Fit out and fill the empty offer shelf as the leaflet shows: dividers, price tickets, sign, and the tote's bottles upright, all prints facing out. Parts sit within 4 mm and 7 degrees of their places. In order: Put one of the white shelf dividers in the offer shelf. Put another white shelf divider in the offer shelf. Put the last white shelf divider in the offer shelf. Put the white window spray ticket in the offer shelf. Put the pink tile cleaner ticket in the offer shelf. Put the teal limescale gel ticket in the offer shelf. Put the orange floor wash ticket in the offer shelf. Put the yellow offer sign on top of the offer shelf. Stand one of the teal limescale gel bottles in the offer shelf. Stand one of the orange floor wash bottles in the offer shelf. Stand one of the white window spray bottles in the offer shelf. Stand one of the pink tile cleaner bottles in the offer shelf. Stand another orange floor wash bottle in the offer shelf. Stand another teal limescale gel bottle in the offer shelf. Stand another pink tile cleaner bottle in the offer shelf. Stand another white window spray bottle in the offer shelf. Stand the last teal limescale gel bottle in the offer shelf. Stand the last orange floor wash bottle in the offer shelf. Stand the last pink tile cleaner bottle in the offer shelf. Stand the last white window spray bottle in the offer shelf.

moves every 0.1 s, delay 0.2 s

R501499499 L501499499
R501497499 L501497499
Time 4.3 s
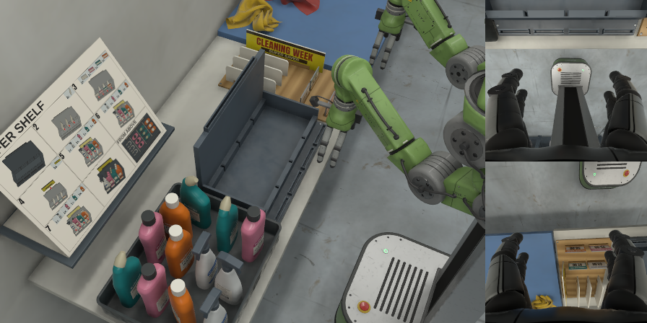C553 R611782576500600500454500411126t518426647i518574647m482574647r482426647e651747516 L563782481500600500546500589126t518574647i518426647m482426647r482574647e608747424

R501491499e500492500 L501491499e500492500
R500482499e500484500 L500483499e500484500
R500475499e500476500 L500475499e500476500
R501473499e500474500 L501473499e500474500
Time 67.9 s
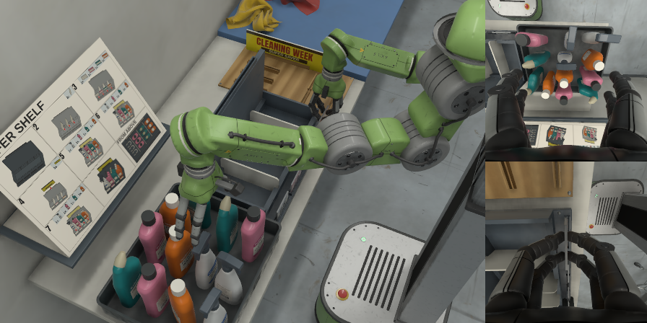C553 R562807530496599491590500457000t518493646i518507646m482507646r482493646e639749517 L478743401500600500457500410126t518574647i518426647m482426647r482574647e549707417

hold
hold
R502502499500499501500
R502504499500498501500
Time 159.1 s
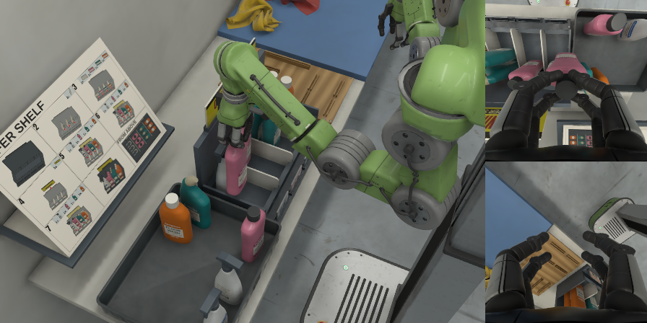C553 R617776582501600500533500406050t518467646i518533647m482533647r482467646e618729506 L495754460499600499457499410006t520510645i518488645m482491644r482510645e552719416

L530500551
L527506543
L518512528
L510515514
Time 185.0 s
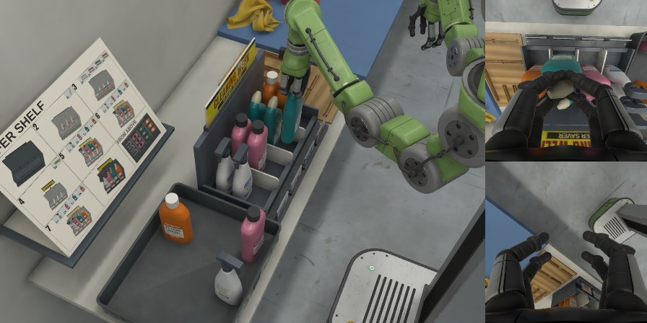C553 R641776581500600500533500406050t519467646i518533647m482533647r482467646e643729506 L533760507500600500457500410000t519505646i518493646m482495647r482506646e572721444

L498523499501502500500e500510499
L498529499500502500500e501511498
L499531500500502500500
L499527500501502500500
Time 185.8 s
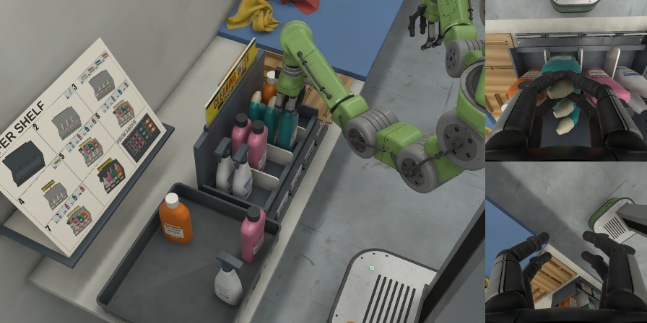C553 R641776582500600500533500406050t519467646i518533647m482533647r482467646e643731506 L532779508500600500453500412000t519505646i518493646m482495646r482506646e572730443

L501501498
hold
hold
hold
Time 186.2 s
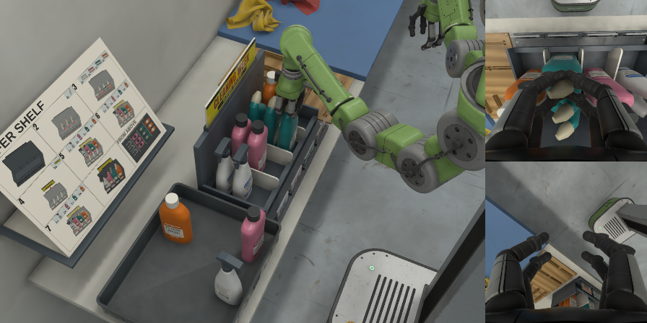C553 R641776581500600500533500406050t518467646i518533647m482533647r482467646e643731506 L532781508500600501453501412000t519505646i518493646m482495646r482506646e572731443

L500501499t499495497i500508496m500510495r500491495
L500502499t499510500i500493500m500493499r500507499
Lt500523501i500475501m500474501r500525501
Lt500527501i500469501m500467501r500531501
L501498498t500525500i500474501m500472501r500527501
L501496498t500514499i500487499m500486499r500513499
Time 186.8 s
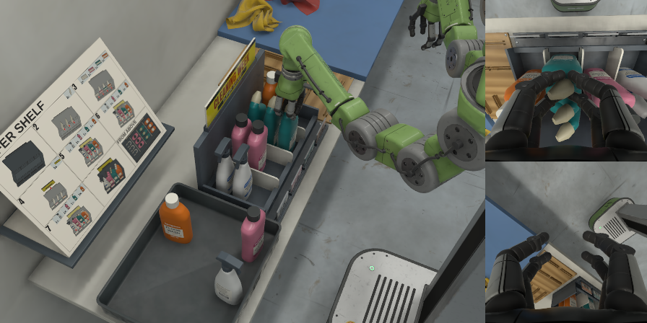C553 R641776581500600500533500406050t519467646i518533647m482533647r482467646e643731506 L532782508500600501453501412012t518514646i518487646m482488646r482513646e572731443

L501488498t500506499
L500480498t500501500i500499500
L500471499
L498465497500502500500
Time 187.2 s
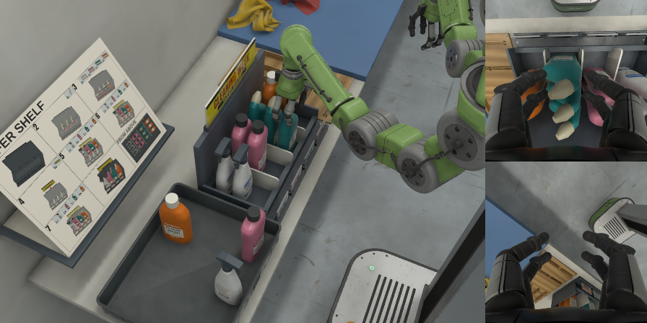C553 R641776581500600500533500406050t519467646i518533647m482533647r482467646e643731506 L532780508500600501453501412060t519538646i518462646m482462647r482538646e572731443

L490461489500508500500
L480463478499514500500
L469468468499519500500
L460475461499522500500
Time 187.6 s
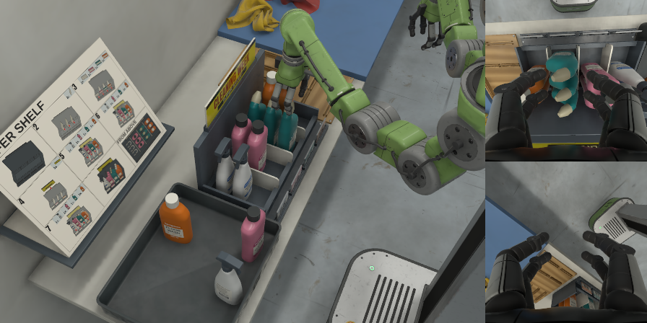C553 R641776582500600500533500406050t518467646i518533647m482533647r482467646e643731506 L530767507500600501449501414060t519538647i518462647m482462646r482538646e571725443

L456486456499522499500
L454493455499522500500
L455499455500521500500
L455501456500521501500
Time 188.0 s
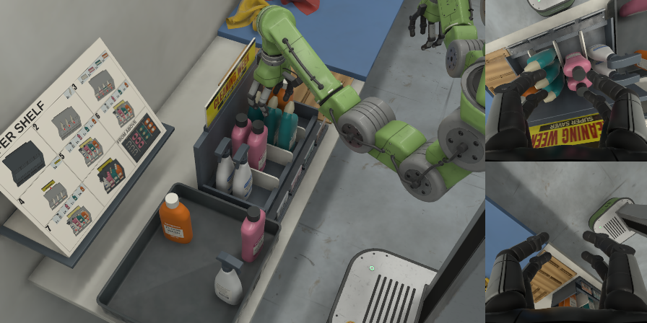C553 R641776581500600500533500406050t519467646i518533647m482533647r482467646e643731506 L515757493500600501427501432060t519538647i518462647m482462646r482538646e564717437

L455502456499522501500
L454502456499523501500e476488485
Re500500500 L454502455500523501500e475486484
L454502455500522501500
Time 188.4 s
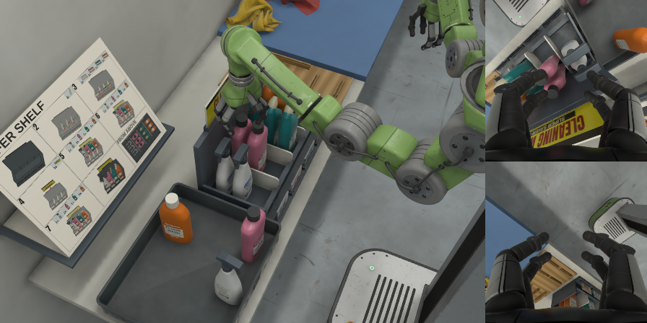C553 R641776581500600500533500406050t518467646i518533647m482533647r482467646e643731506 L496757475501600500409501458060t519538647i518462647m482462646r482538646e556714430

L455504455500522501500
L455506456500521501500
L456512457500522501500
L458518459500522501500
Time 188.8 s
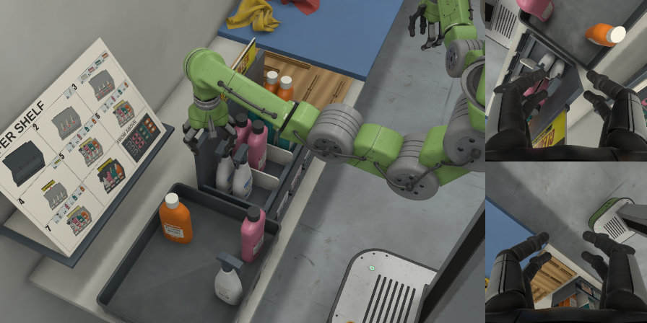C553 R641776581500600500533500406050t518467646i518533647m482533647r482467646e643731506 L476759457501600500401501489060t519538647i518462647m482462646r482538646e545708424

L464525465500521502500
L470529471501518502500
L482527482501513502500
L491520491500507502500
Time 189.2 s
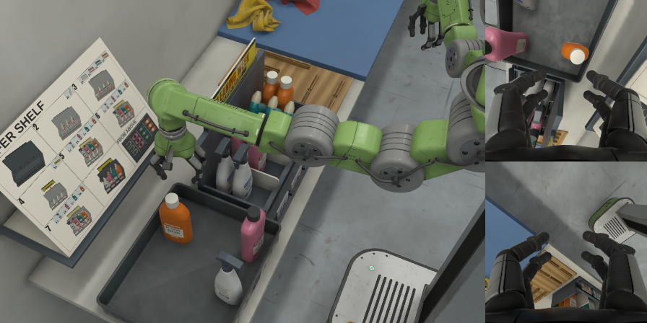C553 R641776581500600500533500406050t519467646i518533647m482533647r482467646e643731506 L461764442502600500401502516060t519538647i518462647m482462646r482538646e532703418

L498511497
L500503499
hold
hold
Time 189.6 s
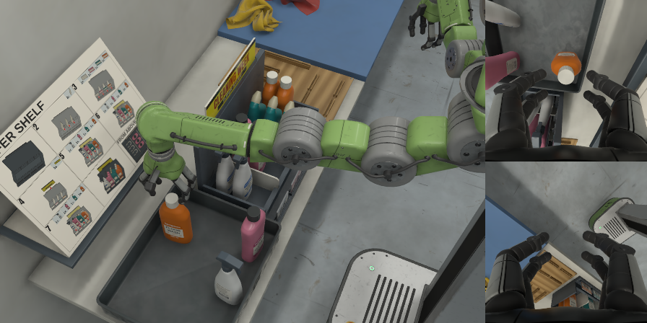C553 R641776581500600500533500406050t518467646i518533647m482533647r482467646e643731506 L453775436501600500405501532060t519538647i518462647m482462646r482538646e528703416

hold
hold
L501500500
hold
hold
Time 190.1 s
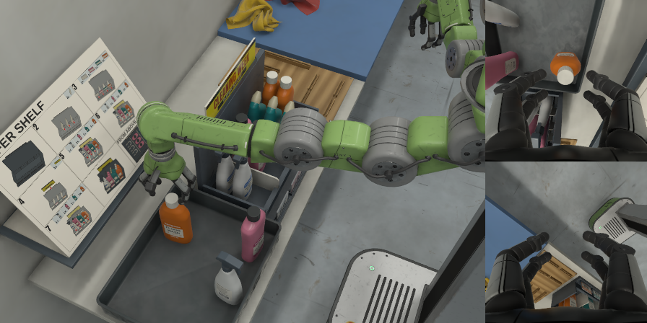C553 R641776581500600500533500406050t519467646i518533647m482533647r482467646e643731506 L453775436500600500405500532060t519538647i518462647m482462646r482538646e528703416

L502500499
hold
hold
L502504499t500494500i500506500m500506500r500494500
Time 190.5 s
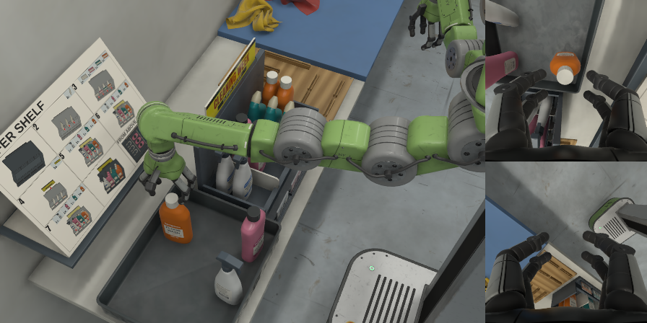C553 R641776581500600500533500406050t519467646i518533647m482533647r482467646e643731506 L453775436500600500405500532060t519538647i518462647m482462646r482538646e528703416

L503511500500499500500t500489500i500511500m500511500r500489500
L503519500501498499500t500488500i500512500m500512500r500488500
L503522500501498500500t500488500i500512500m500512500r500488500
L502519500t500488500i500512500m500512500r500488500
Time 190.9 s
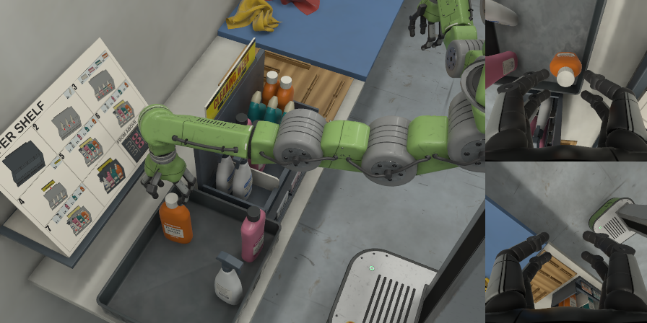C553 R641776581500600500533500406050t518467646i518533647m482533647r482467646e643731506 L454779436500600500405500531046t519530647i518469647m482468646r482531646e528704416

L502514500t500488500i500512500m500512500r500489500
L501506499i500512500m500512500r500488500
L502502499500500500500t500495500i500506500m500505500r500495500
L502499499t500501500i500505500m500505500r500495500
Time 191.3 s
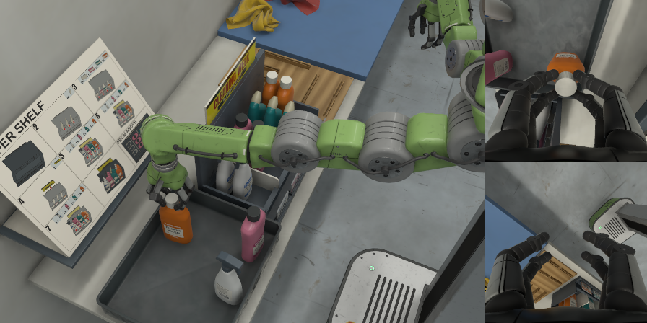C553 R641776581500600500533500406050t519467646i518533647m482533647r482467646e643731506 L454786437500600500404500529017t519516647i518483647m482482647r482518646e527705417

Lt500495498i500507497m500506498r500495498
Lt500487495i500518492m500516493r500484493
Lt500480491i500526486m500524487r500475487
Lt500484492i500523488m500521489r500478489
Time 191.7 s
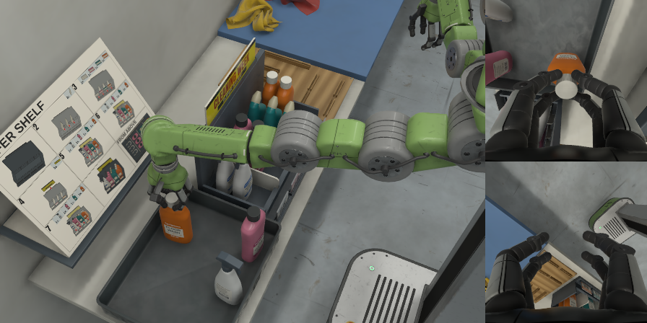C553 R641776581500600500533500406050t519467646i518533647m482533647r482467646e643731506 L454786437500600500404500529013t519515647i518486647m482487647r482514647e527705417

Lt499489495i500518492m500515493r500484493
Lt499489495i500519492m500516493r500484493
Li500519491r500483492
L502497499
L502496499
hold
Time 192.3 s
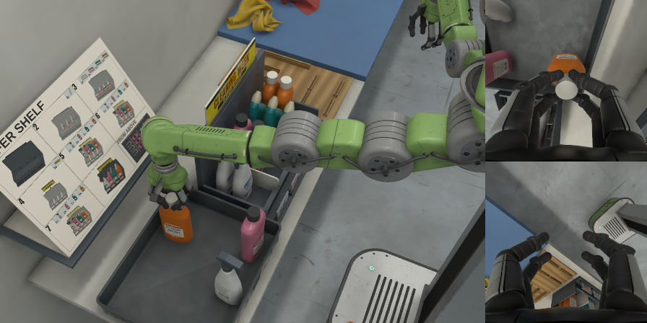C553 R641776581500600500533500406050t519467646i518533647m482533647r482467646e643731506 L454787437500600500404500529005t520510645i518489646m482490645r482511645e527705417

Li500518492m500515493r500484493
hold
hold
L503487499i500517492m500514493r500485493e502505500
L506476500500498500500t499490495
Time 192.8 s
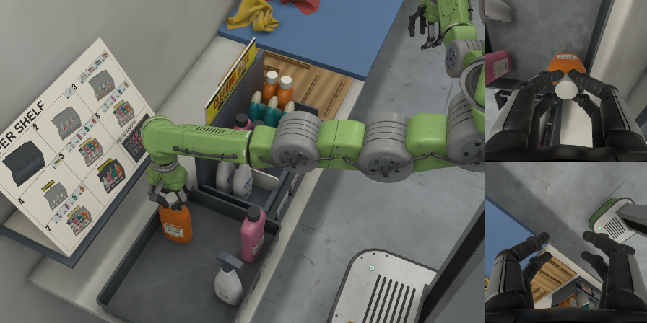C553 R641776581501600500533500406050t519467646i518533647m482533647r482467646e643731506 L454786436500600500404500529006t520510645i518489646m482490645r482511645e527706417

L518466504500494500500t499489495i500518492m500515493r500484493
L533460508500490500500t498487494i500521490m500518491r500481491
L548461512500485500500t498485493i500523488m500520489r500479489
L557465515500482499500i500524488m500521489r500478489
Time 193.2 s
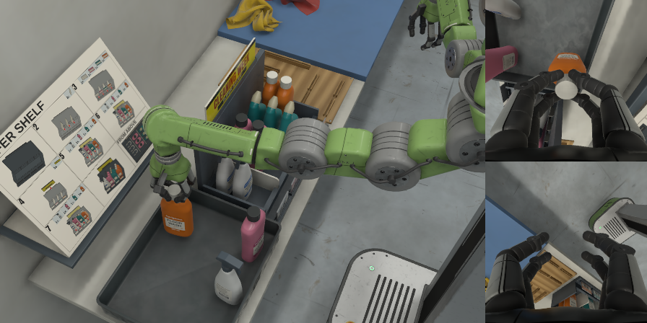C553 R641776581501600500533500406050t518467646i518533647m482533647r482467646e643731506 L458777438500600500403500524006t520510645i518489646m482490645r482511645e531710416

L562473517500481498500
L562477518500482498500i500523488m500520490r500479490
L563481520499482498500t499486493i500522489m500519490r500480490
L562484523499482498500t499487494m500519491r500480491
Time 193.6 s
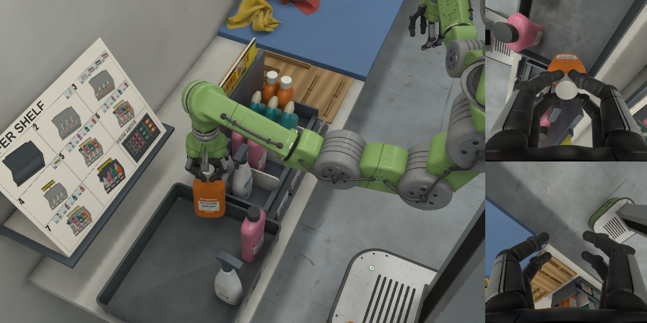C553 R641776581500600500533500406050t519467646i518533647m482533647r482467646e643731506 L481764444498600501400498500005t520510646i518489646m482491645r482511645e549719416

L559486528500481498500i500521490m500518491r500481491
L556486533500481498500
L551486541500481498500i500520490
L547486547500481498500t498488495m500517492r500482492
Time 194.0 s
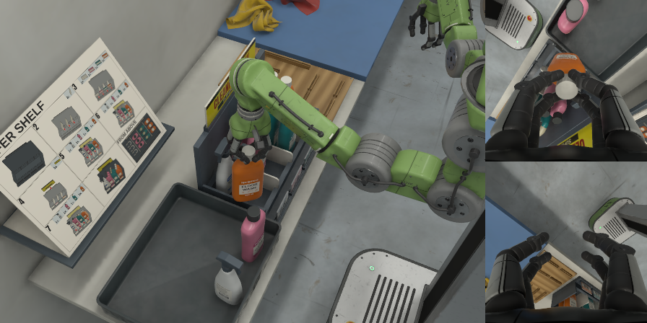C553 R641776581501600500533500406050t518467646i518533647m482533647r482467646e643731506 L505757454498600501403499474005t520510646i518489646m482491645r482511645e567722416

L542485551500482498500i500519491m500516493
L540484552500483499500
L539483552500484499500i500518492m500515493r500483493
L540483551501484499500t499489495i500517492m500514493r500485493
